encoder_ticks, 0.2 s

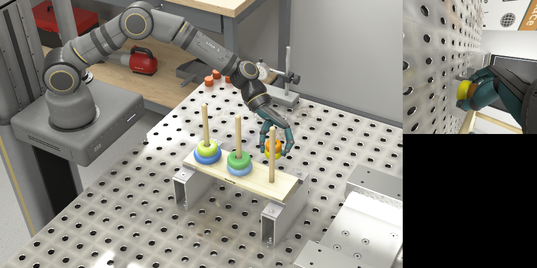R joints -39 53 -20 74 -57 36 42, 641 134 102, 19 -68 -71, 96 27 0, 41, tips 13 12 105, 17 66 106, 3 64 105. Torso joints 586. Base. Camera 1154 -917 1114, -45 63 -63, 84 53 -6
1599,2652,1819,2886,1405,2455,2524,41,13,12,105,17,66,106,3,64,105,586,0,0,2048

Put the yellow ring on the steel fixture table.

1584,2751,1790,2863,1379,2414,2616,26,14,26,103,17,57,105,4,60,105,586,0,0,2048
